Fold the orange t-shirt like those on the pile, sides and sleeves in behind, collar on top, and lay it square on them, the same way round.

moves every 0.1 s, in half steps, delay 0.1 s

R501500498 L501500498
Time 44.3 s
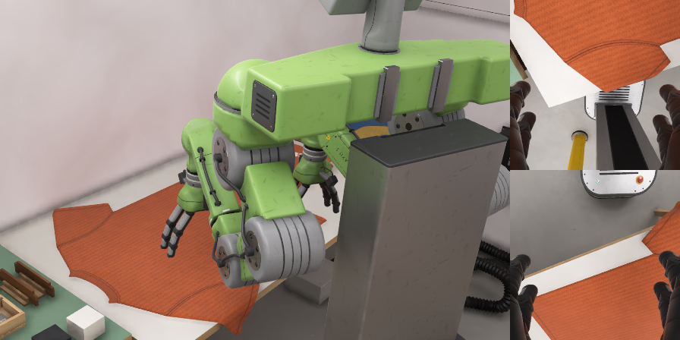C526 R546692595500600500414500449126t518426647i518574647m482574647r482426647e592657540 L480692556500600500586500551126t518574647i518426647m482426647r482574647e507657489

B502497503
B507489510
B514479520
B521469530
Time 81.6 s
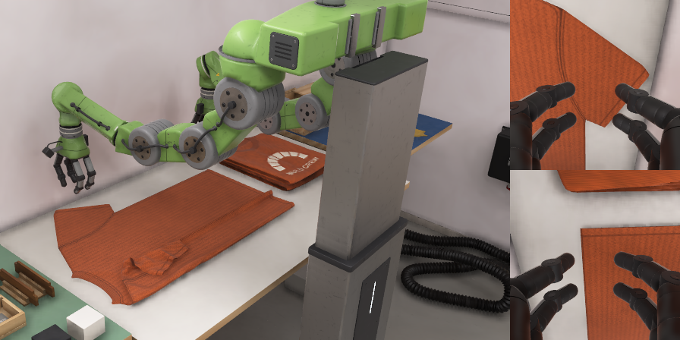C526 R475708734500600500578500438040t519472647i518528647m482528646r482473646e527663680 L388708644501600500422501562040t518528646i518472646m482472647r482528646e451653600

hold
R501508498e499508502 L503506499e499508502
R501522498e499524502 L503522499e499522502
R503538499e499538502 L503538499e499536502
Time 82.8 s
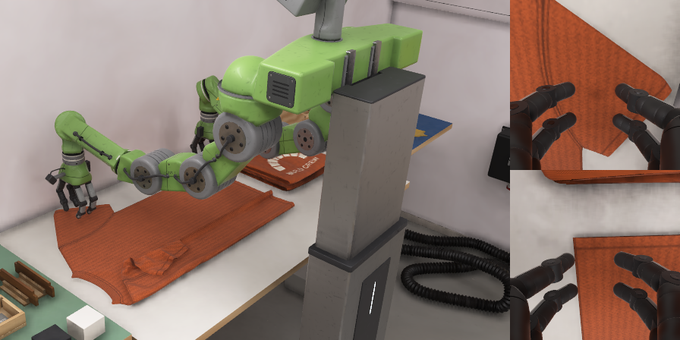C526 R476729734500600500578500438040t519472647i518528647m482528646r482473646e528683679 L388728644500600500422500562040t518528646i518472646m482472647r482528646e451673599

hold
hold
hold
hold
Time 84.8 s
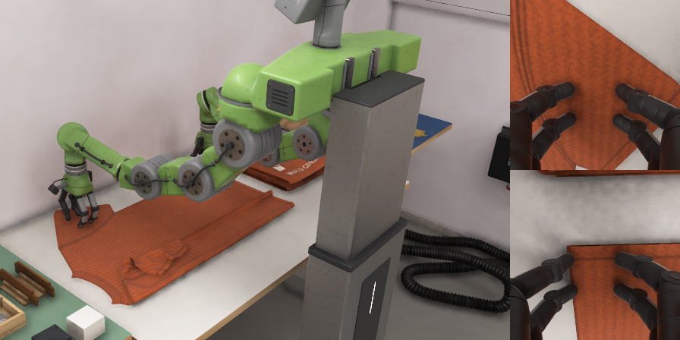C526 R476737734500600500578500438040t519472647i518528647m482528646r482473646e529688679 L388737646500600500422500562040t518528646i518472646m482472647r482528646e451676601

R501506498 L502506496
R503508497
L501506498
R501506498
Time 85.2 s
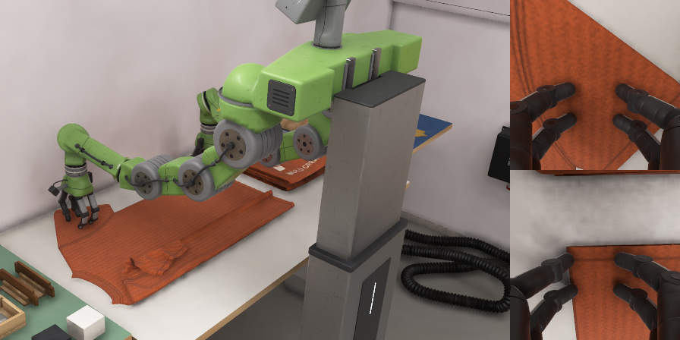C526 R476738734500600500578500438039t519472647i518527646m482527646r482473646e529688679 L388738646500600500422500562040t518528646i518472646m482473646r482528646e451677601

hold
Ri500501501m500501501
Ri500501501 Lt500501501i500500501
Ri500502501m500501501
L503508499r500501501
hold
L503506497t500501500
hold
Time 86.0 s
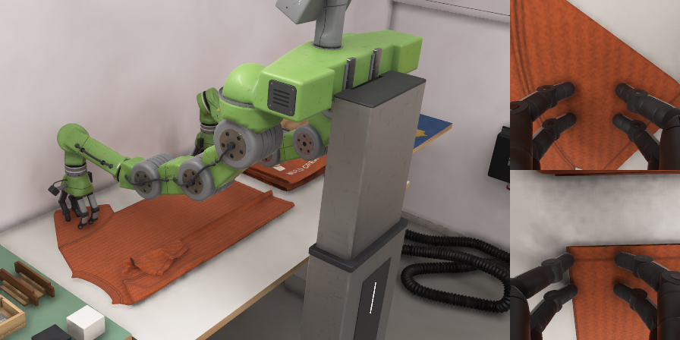C526 R476738734500600500578500438040t519472647i518528646m482528646r482473646e528688679 L388738646500600500422500562040t518528647i518472647m482472646r482528647e451676601

hold
Rt500502500i500500501m500500501 Lt500499500i500501500m500501500r500499500
R503506497t500505500i500496500m500495500r500504500 L503506497t500495500i500505500m500505500r500495500
R507506494t500505500i500495500 L504506495
R508506492t500505500i500495500m500495500r500504500 L508506492t500494500i500505500r500495500
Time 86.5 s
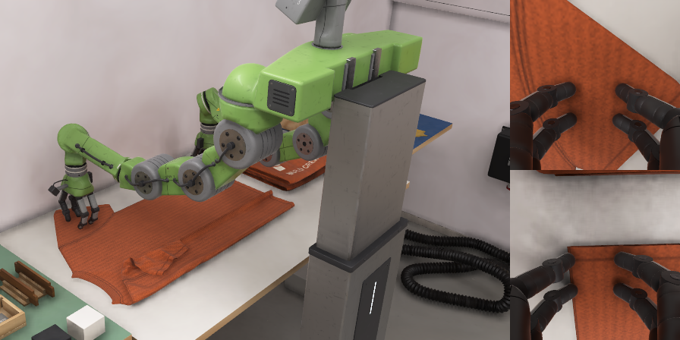C526 R476738734500600500578500438037t519474647i518527647m482527647r482473646e528688679 L388738646500600500422500562038t518527647i518473647m482473646r482527647e451677601

R507506494t500505500i500495500m500495500r500504500 L508506492t500494500i500505500m500505500r500495500
R507506494t500505500i500496500m500496500r500504500 L510504493t500494500i500505500m500505500r500495500
R508506492t500505500i500496500m500496500r500504500 L510504493t500494500i500505500r500495500
R510506493t500505500i500496501m500496501r500504501 L508506492t500494500i500504500m500504500r500495500
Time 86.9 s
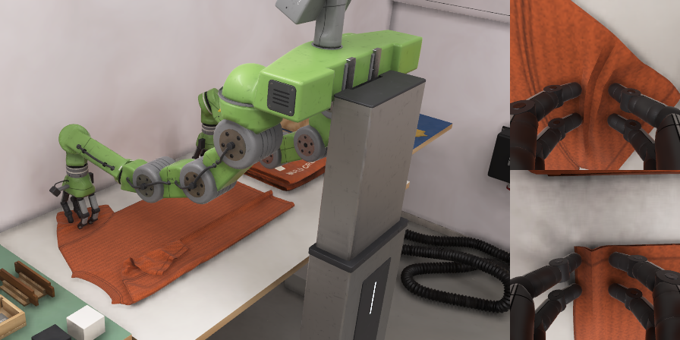C526 R477738733500600500578500438025t519480647i518521646m482521646r482478646e529689678 L390738645499600500422500562024t518520647i518479646m482479646r482521647e452678600

R510506493t500505500i500496501m500496501r500504501 L508506492t500495500i500504500m500504500r500495500
R508506492t500505500i500497501m500497501r500505500 L510504493t500495500i500504500m500504500r500495500
R508506492t500505500i500496501m500496501r500506500 L510506491t500495500i500504501m500504501r500495500
R510506493t500505500i500496501m500496501r500506500 L510506493t500495500i500504501m500503501r500495500
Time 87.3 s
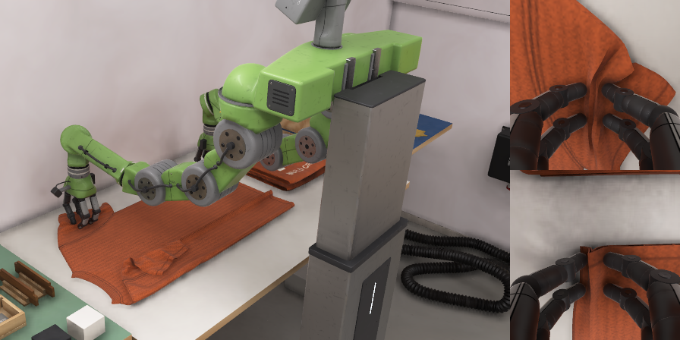C526 R478738732499600500578501438012t519487647i518515646m482515646r482483647e531690676 L391738644499600500422499562011t518512647i518485646m482485646r482515646e454680599

R510506493t500505500i500496501m500496501r500505500 L510506493t500495500i500504500m500504500r500496500
R507506494t500506500i500496501m500496501r500506500 Lt500495500i500505500m500504500r500496500
Rt500506499i500495500m500495500r500506499 L504506495t500495500i500505500m500504500r500496500
R503508497t500507499i500495500m500495500r500506499 Lt500495500m500504501r500496500
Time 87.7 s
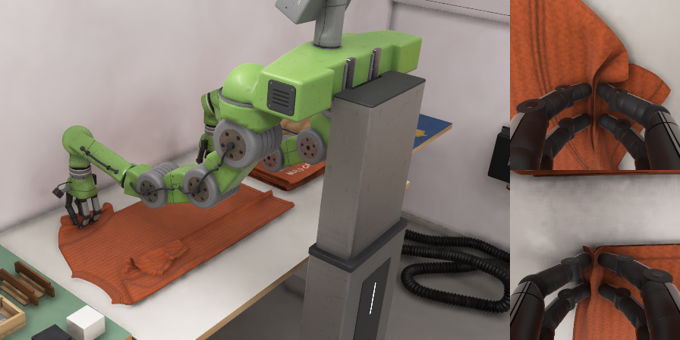C526 R479737731499600500578501438004t519491647i518510647m482510647r482487647e532691676 L392738643499600500422499562003t518508647i518489646m482489646r482511646e455681598

Rt500502499i500494500m500494500r500507500 Lt500499499i500506500m500504500r500495500
R503508497i500498499m500494499 L503508497i500502499m500505500r500495500
Rm500498499r500507499 Lm500506500r500494500
Rt500512495i500486494m500486494r500515493 L503506499m500506499r500496499
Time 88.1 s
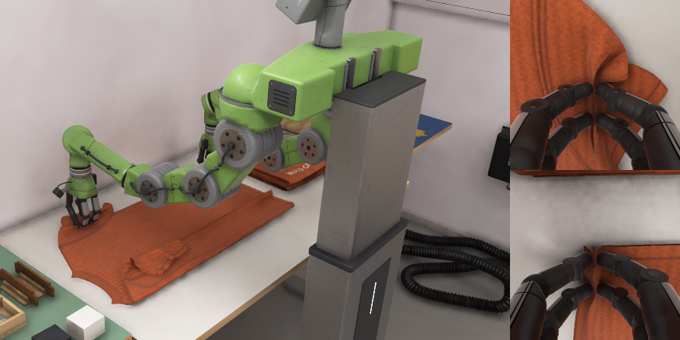C526 R479737731499600501578501438003t518490648i518509648m482508648r482490648e532691676 L392737643499600500422499562002t518508647i518491648m482491647r482509647e455681598

R503508499t500524487i500469482m500469481r500531481 Lt500496498i500506498m500506497r500494497
Rt500533478i500456467m500456466r500543466 Lt500484492i500524488m500524486r500476486
Rt500534477i500454465m500454464r500545464 Lt500473484i500539475m500538473r500461473
Lt500468478i500544466m500544465r500455465
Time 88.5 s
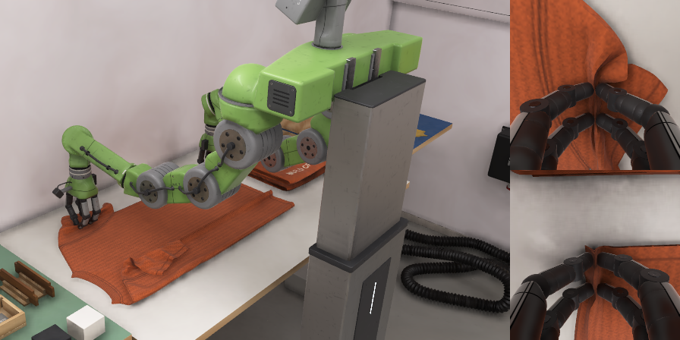C526 R479737731499600500578501438000t519493647i518509647m482508647r482492647e532691676 L392737643500600500422500562000t518507647i518491647m482492647r482509647e455681598

Rm500455465 Lr500455465
hold
R503502497 L503500497
R503496497 L503492497
R503490497 L503482497
R503486497r500544465 L504472495
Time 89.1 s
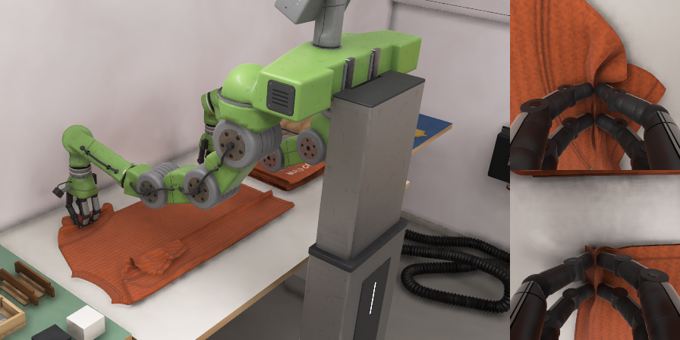C526 R480737731500600500578500438000t519493647i518508647m482508647r482492647e532691676 L392737643500600500422500562000t518507646i518491647m482493647r482508647e455681598

R506480496 L507466494
R507476494 L510462493
R510474493 L513460490
R512472492 L516458488
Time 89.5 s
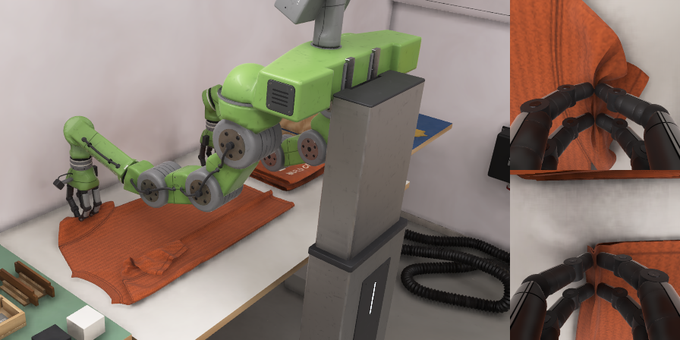C526 R480733730500600500578501438000t519493647i518508647m482507647r482492647e532690675 L394729642499600500422500562000t518507646i518491647m482493647r482508647e456680597

R513472490 L520458485501498498500
R516474488 L523460482
R520478485 L527464479
R521480483 L528466477
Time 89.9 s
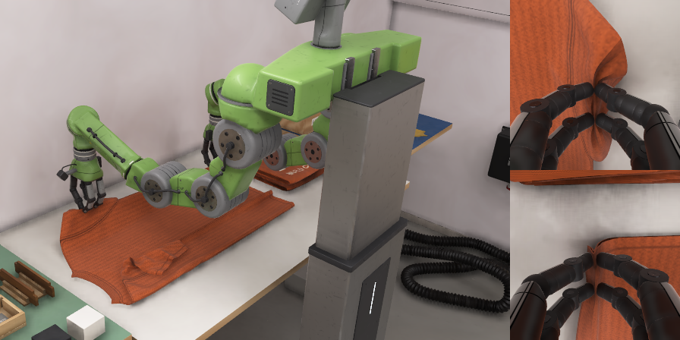C526 R483727728500600500578501438000t519493647i518508647m482507647r482492647e534688674 L398720639500600501421500562000t518507646i518491647m482493647r482508647e458679595

R521482483 L531470474
R523486482 L534472473
R525490483 L535478472
R524492480 L535482472
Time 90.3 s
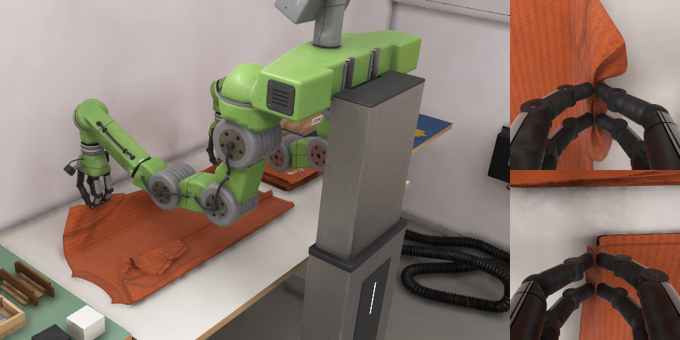C526 R488724724499600500578501438000t519493647i518508647m482507647r482492647e537688671 L405714634500600501421499562000t518507646i518491647m482493647r482508647e463677591

R522496481500500500500 L537486471
R523498484503500503500 L539488471
R523500484506500507500 L540494470499500502500
R521502483508500508500 L538498469502500505500
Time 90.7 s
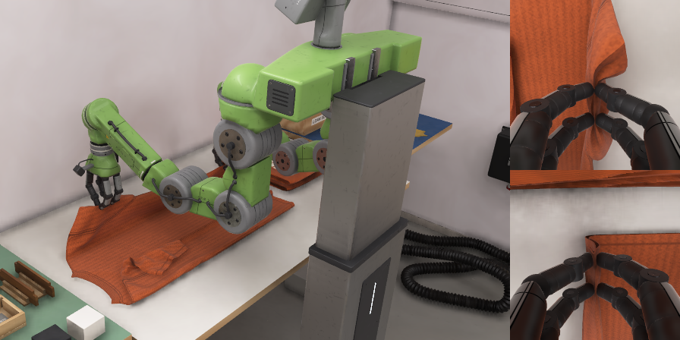C526 R493723720497600503578504438000t519493647i518508647m482507647r482492647e543690665 L414711626499600501421499562000t518507646i518491647m482493647r482508647e473677584

R520504485506500507500 L540502470504500506500
R520506485505500509500 L541506468506500507500
R519508487507500510500 L538510469508500508500
R517512486506500507500 L537514471508500508500
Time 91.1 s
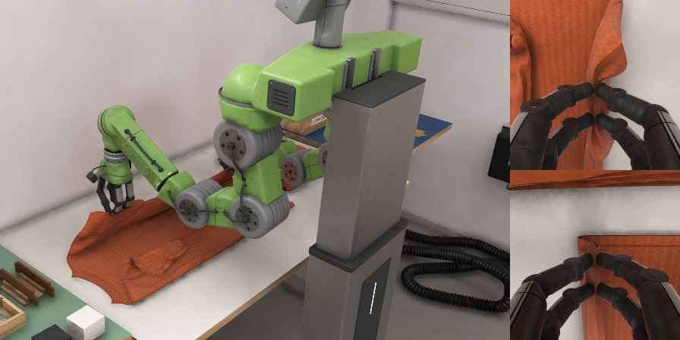C526 R497724718491599507578511438000t519493647i518508647m482507647r482492647e547694661 L421712621494600505422492561000t518507646i518491646m482493647r482508647e481681579

R515514485506500507500 L536520472506500507500
R515514487507500510500 L535524472505500509500
R514514489507500510500 L534528473507502510500
R513514490506500507500 L532530477508500508500
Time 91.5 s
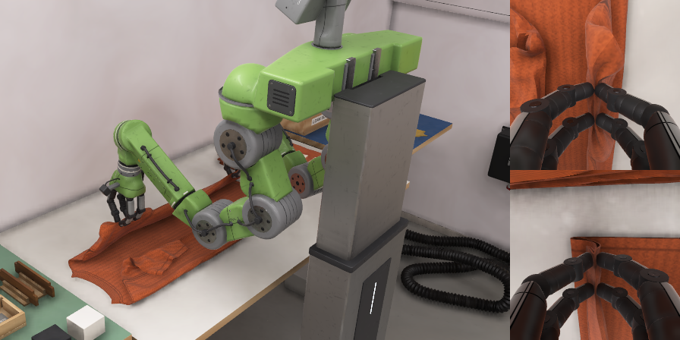C526 R500727715485598512577519439000t519493647i518509647m482507647r482492647e553700656 L428717615487599510422483561000t518507646i518491646m482493647r482508647e491690571

R513518490506500507500 L527534479508500508500
R510520491508500508500 L524538480507500510500
R507518494508500508500 L520538485507500510500
R507516494506500507500 L514536489508500508500
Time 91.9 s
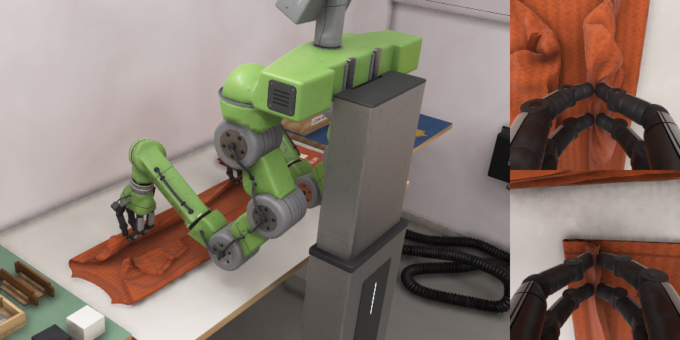C526 R502731713479596517576527440000t519493647i518509647m482507647r482492647e557705650 L434724611480597516424475560000t518507646i518491646m482493647r482508647e501700564

R506514496504500506500 L509534491506500507500
R503512497504500506500 L507530494504500506500
R501510498504500506500 L506524496504500506500
R503508499505500504500 L503520497504500506500
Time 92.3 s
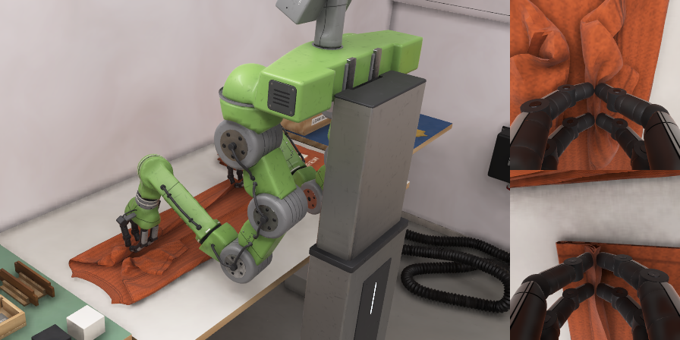C526 R502734713475595520574532441000t519493647i518509647m482507647r482492647e561707646 L435732609475595520425468559000t518507646i518491646m482493647r482508647e508705559

R503506497 L503512497
hold
hold
hold
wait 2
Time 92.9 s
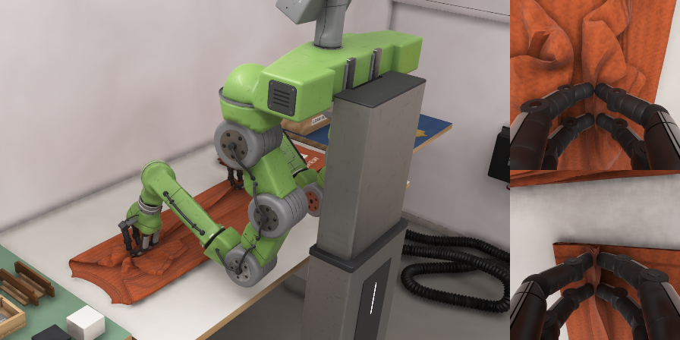C526 R502736713474594521574534442000t518493647i518509647m482507647r482492647e562708644 L436734609473594521426466558000t518507646i518491646m482493647r482508647e511706557

L500500500
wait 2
R503498499
R503498497498500499500t500527482i500462473m500463473r500537472 L503498497t500475484i500537474m500537474r500462473
R507498494496500498500t500506494i500486491m500487491r500513490 L505496493499500497500t500495494i500513491m500513491r500486490
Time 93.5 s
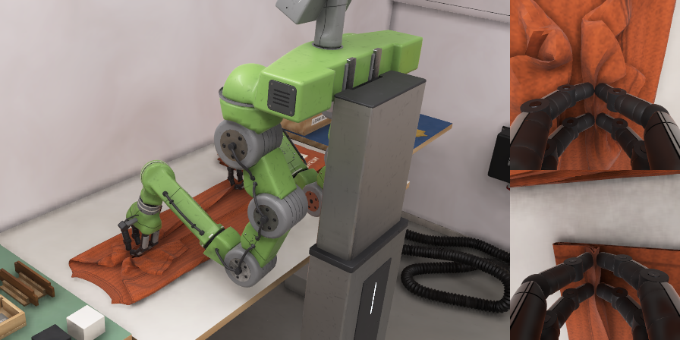C526 R502736713474594521574534442000t518493647i518509647m482507647r482492647e562708644 L435734609473594521426466558000t518507646i518491646m482493647r482508647e511706558

R509498495497500497500t500485499i500512499m500514499r500487498 L505496493497500497500t500516500i500488499m500486499r500513499
R509498495t500479500i500520500m500521500r500481500 L505496493497500497500t500521501i500480501m500479500r500520500
R507498494497500497500t500478501i500524501m500525501r500478501 L507496494497500497500t500522502i500475502m500475501r500523501
R508498492497500497500t500488500i500516501m500515501r500486501 L507496494497500497500t500511501i500485502m500485501r500515501
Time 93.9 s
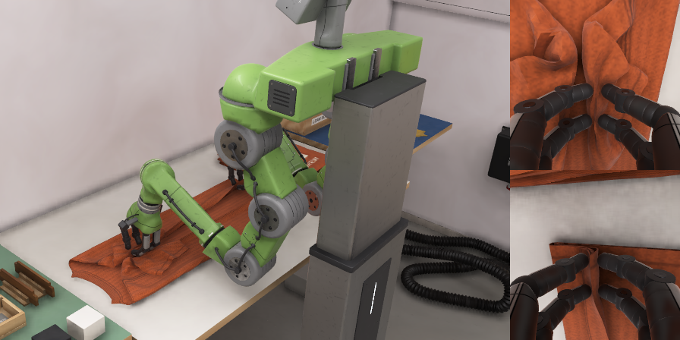C526 R504735712475595519574531441017t518482646i518515645m482515645r482484645e562708645 L436733608475595519425469559017t518518646i518485645m482485645r482516646e511705558

R508498492497500497500t500497500i500505500m500505500r500495500 L507496494497500497500t500502500i500495500m500495500r500505500
R509498495497500497500t500502500 L507496494497500497500r500499500
R509498495497500497500 L507496494
R508498492497502497500 L507496494497500497500i500501500
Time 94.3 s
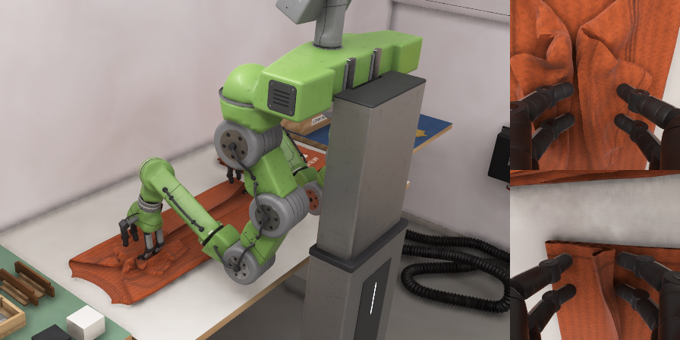C526 R505735711478596517575528440042t518471646i518529646m482529646r482471646e562707645 L438733607478596517425472559042t518529647i518471646m482471646r482529647e510705558

R508498492497500497500 L505496493497500497500
R507498494 L504496495499500497500
R506498496498500499500 L503498497499500497500
L503498497
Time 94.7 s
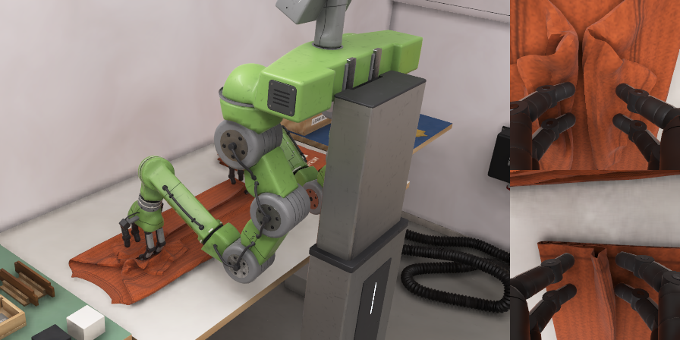C526 R507735709480597515576525440040t518472646i518529646m482529646r482471646e562707645 L439732606480597516424475560040t518528647i518472646m482471646r482528647e510704558

hold
hold
hold
R501498498499500497500 L500496500
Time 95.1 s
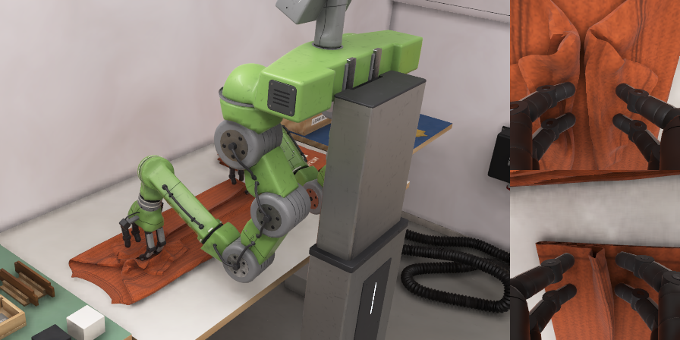C526 R507735709480597515576524439040t518472646i518529646m482529646r482471646e562707645 L439732606481597515424475560040t518528647i518472646m482471646r482528647e510704559

R501500498496500494500 L500492500
R505500498493500490500 L500490500498500499500
R510500493492500488500 L500488500497500497500
R511500490492500488500 L502486501
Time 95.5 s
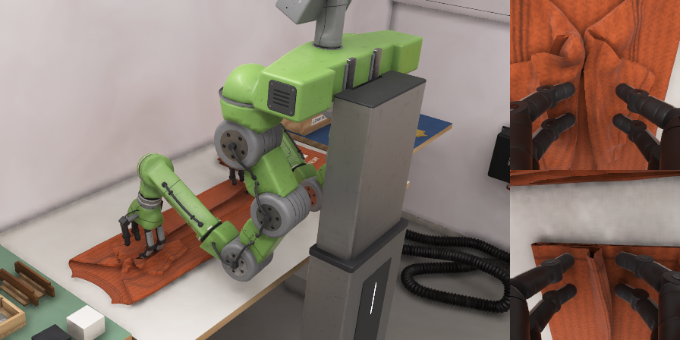C526 R508735709486598511577518439040t518472646i518529646m482529646r482471646e561705647 L439731606481597515424476560040t518528647i518472646m482471646r482528647e509703559

R514498489490500487500 L501486498499500497500
R517498486490500487500 L501486498
R519498482491500490500 L500486500496502498500
R524496480493500490500 L502486501497502497500
